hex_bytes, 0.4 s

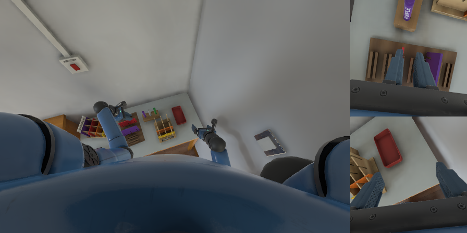R 168 721 273, -14 73 67, 99 16 4, 94. L -339 786 377, 39 90 16, 38 0 -92, 22. Base. Camera 924, 0 90 44, 100 0 0

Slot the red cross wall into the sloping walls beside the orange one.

80080080080080080000074E7927FD800800800C4A800800800
